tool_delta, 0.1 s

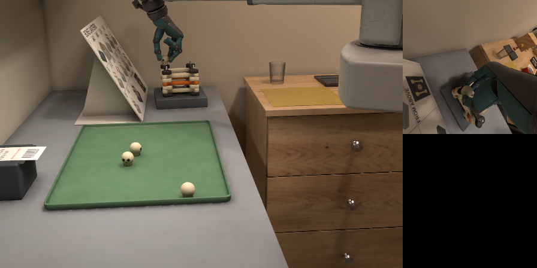R -124 290 1670, -21 97 -12, 82 24 52, 20, tips 14 30 121, 23 66 123, 5 64 122, -8 28 64, -17 31 57. Base. Camera 431, -1 31 95, 100 2 0

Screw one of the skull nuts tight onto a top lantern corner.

R500500500499509543485t502513496i499494499m500495498r500500499l501500501 B500500500
